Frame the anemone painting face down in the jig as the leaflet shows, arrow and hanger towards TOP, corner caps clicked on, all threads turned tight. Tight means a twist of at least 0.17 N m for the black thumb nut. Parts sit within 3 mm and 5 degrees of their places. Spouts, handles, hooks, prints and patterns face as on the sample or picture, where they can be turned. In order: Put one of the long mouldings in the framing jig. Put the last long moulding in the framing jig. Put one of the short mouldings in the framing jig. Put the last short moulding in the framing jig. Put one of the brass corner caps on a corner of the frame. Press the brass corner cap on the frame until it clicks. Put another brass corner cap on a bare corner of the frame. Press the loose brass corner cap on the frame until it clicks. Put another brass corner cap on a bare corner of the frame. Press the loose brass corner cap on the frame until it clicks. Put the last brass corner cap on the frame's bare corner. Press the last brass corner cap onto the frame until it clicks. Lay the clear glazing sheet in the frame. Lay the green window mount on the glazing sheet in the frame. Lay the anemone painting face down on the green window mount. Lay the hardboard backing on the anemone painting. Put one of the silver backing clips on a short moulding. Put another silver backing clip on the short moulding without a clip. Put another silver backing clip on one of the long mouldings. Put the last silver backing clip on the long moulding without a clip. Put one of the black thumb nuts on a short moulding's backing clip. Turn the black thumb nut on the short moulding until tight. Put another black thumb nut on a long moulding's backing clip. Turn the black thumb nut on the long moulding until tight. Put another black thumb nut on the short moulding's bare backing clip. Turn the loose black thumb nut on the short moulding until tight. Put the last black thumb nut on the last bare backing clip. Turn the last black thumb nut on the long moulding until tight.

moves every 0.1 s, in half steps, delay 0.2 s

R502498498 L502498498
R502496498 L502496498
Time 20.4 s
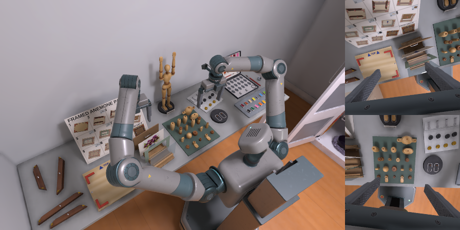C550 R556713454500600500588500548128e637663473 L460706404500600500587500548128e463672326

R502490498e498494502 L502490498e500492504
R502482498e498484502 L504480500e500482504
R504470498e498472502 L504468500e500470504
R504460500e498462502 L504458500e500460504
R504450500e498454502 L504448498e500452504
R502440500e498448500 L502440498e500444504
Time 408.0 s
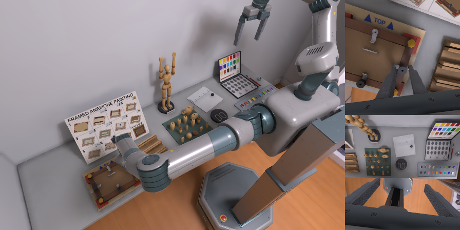C550 R594636491500600500588500547128e676587509 L449773379500600500538500593034e490659321

L502498498500352500500
L502496500500352500500
L502496500500354500500
L504498500500354500500
L504498498500360500500e498506502
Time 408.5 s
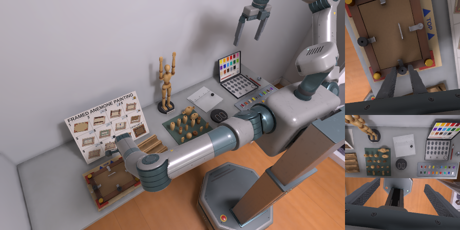C550 R594636491500600500588500547128e676587509 L449773379500600500443500582034e490659321

L502498500500396500500
L502496500
hold
L502496498500492502466
hold
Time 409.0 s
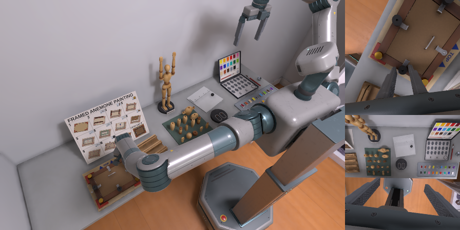C550 R594636491500600500588500547128e676587509 L449773379501600500403501523034e490659321

hold
hold
L502498500500508500500
L502498500500546500500
L502498500500590500500
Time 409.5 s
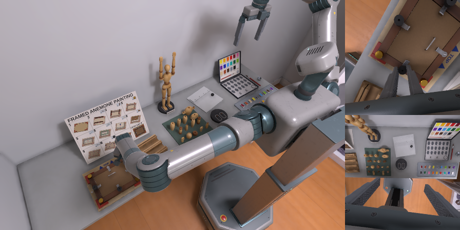C550 R594636491500600500588500547128e676587509 L449773379500600500402500522023e490659321

L502498500500626500500
L502498500500642500500
L502498500500648500500
L502498500500652500500e500506498
L502498500500652500500
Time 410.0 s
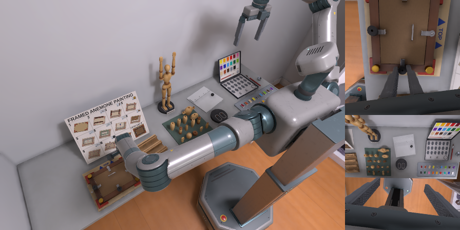C550 R594636491500600500588500547128e676587509 L449773379500600500436500577023e490659321

L502498500502652500500
L502498500500652500500
L502498500500652500500
L502498500500652500500
L502498500500654500500
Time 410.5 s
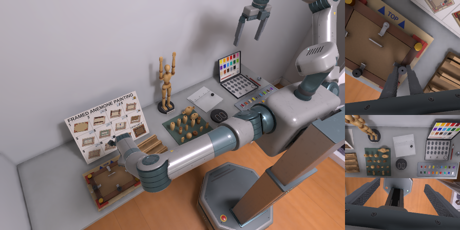C550 R594636491500600500588500547128e676587509 L449773379500600500531500595023e490659321

L502498500500654500500
L502498500500652500500
L504498500500652500500e500506498
L504498500500652500500
L504498500500652500500
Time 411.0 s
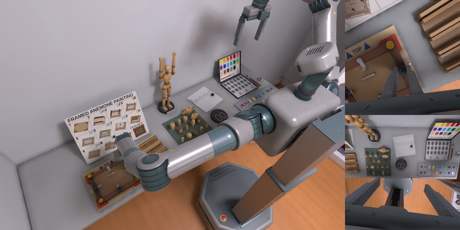C550 R594636491500600500588500547128e676587509 L449774379500600500597500522023e490659321

L502498500500652500500
L502498500500652500500
L502498500500654500500
L502498500500654500500
L504498500500646500500
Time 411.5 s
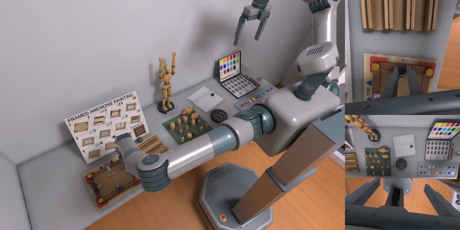C550 R594636491500600500588500547128e676587509 L449774379500600500570500429023e490659321

L504498500500608500500
L504498500500564500500
hold
hold
hold
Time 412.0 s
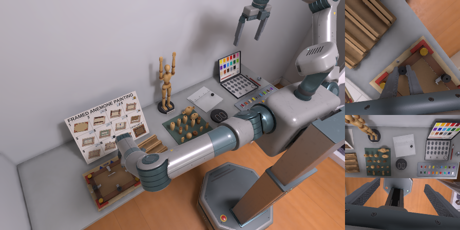C550 R594636491500600500588500547128e676587509 L449774379499600500503500400023e490659321

hold
L502498500500504498511
hold
hold
hold
L502496498500492500500
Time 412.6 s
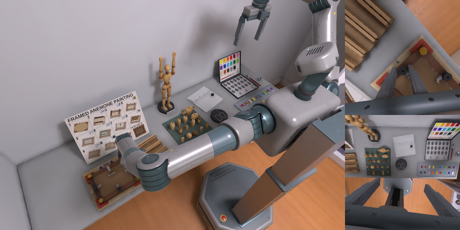C550 R594636491500600500588500547128e676587509 L449774380500600500500500400034e490659322

L502494498500454502500e502504494
L502494498500410502500
L502492498500374502500
L502492498500356500500
L502492498500350500500
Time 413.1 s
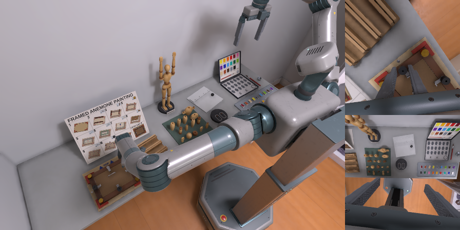C550 R594636491500600500588500547128e676587509 L449773379500600500517500402034e490659321

L502492500500348500500
L502492500500348500500
L502492500500348500500
L502492498500346500500e500506498
L502492498500346502500
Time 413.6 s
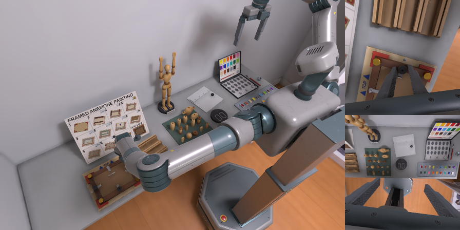C550 R594636491500600500588500547128e676587509 L449772379500600500592500460034e490659321

L502492500500346502500
L504492500500348500500
L504492500500348500500
L502492500500354500500
L502494498500392500500
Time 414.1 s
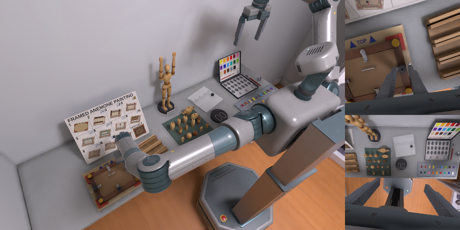C550 R594636491500600500588500547128e676587509 L449771379500600500581500558034e491659320

hold
hold
hold
hold
hold
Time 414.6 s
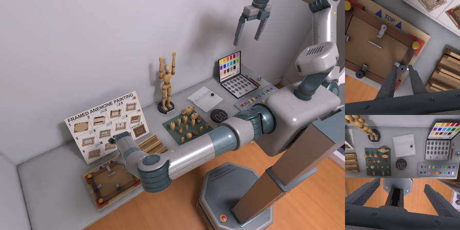C550 R594636491500600500588500547128e676587509 L449771379500600500528500596034e491658320

L506472504
L513448511500502500500
L530418532500506500500
L548404552500512500503e509494487
L567402575500516500500
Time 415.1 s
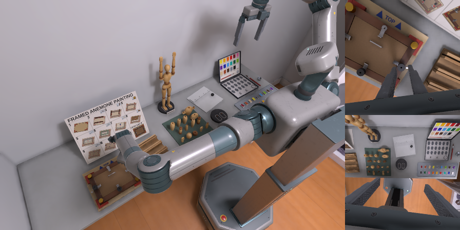C550 R594636491501600500588500547128e676587509 L449767380500600500527500596034e491657320

L580410588500518500500
L589434601500518500500
L596458608500518500500
L602478614500518500500
L604490616500518500500
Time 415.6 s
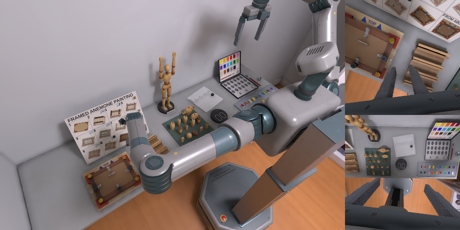C550 R595636491500600500588500547128e676587509 L463750396500600500537500593037e492657319

L603496618500518500500
L603498618500518500500
L605498618500518498500
L603498618502518498500
L606498616502518498500e466558634
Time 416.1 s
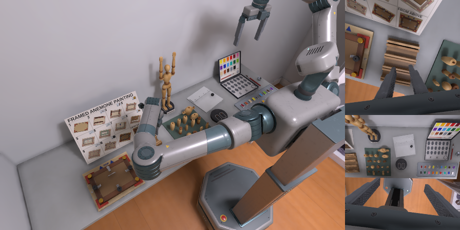C550 R594636491501600500588500547128e676587509 L482749419499600499548501588037e483666334

L604496616502518500500e471554642
L603496618500518500500
L605496618500518500500
L605498618500518500500
L605498618502518500500
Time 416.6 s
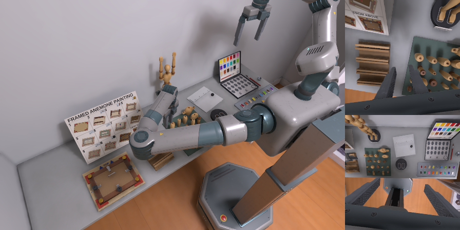C550 R594636491500600500588500547128e676587508 L501749442500600500559500581037e476677359

L603498618502518500500
L603496618502518500500e524534662
L606498616500518500500e534526665
L606498616500518500500
L605498618500516500500
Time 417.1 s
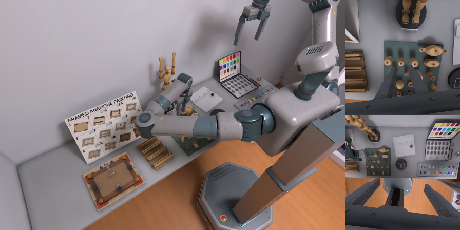C550 R594636491501600500588500547128e676587508 L521749466500600500568500573037e477687390

L603498618502516500500
L603496618502516500500
L604496616502518500500
L606496616502518500500
L605498618502518500500
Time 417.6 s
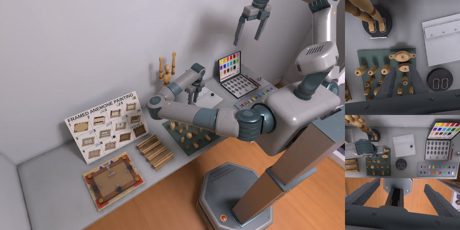C550 R594636491501600500588500547128e676587508 L540749489500600499576500565037e486691421

L605498618502518500500
L603500618502518500500e599494618
L604504616502518500500e604492610
L602514614502518500500e610492605
L598536610502518500500
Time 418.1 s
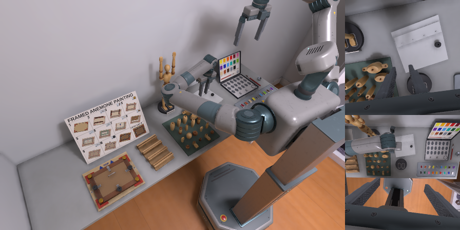C550 R595636491500600500588500547128e676587508 L560749513500600499583500555037e503692447

L591558603502520500500
L581580594502518500500
L572592582502518500500
L557586566502514500500
L542570549504512500500
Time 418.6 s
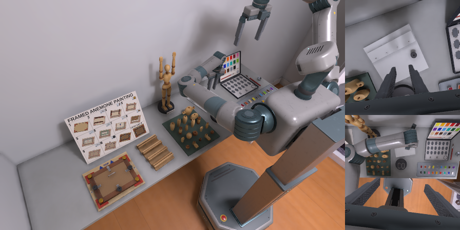C550 R595636491500600500588500547128e676587508 L578758534500600499590501545037e525693465

L524544530
hold
L504508504
hold
L500500498
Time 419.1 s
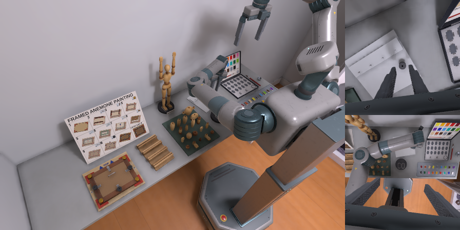C550 R595636491500600500588500547128e676587508 L585769542500600500592500539037e539698471

hold
hold
hold
L498498496
L496498496
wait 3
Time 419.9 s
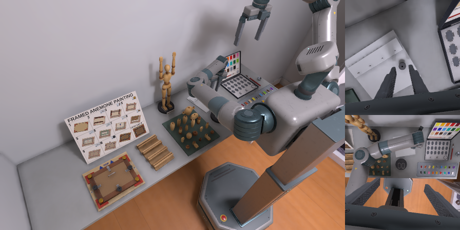C550 R595636491500600499588500547128e676587508 L585770542500600500592500539037e538698471

hold
L500520498
L500540498
L502554496
L502550496
L502534498
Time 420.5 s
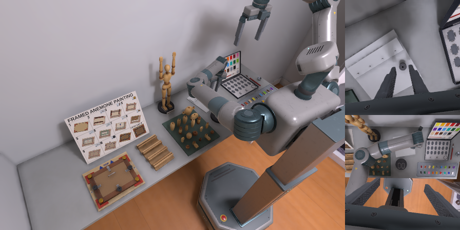C550 R595636491500600500588500547128e676587508 L585772542500600500592500539037e539699470

L500516498
hold
hold
L500498498500500500464
hold
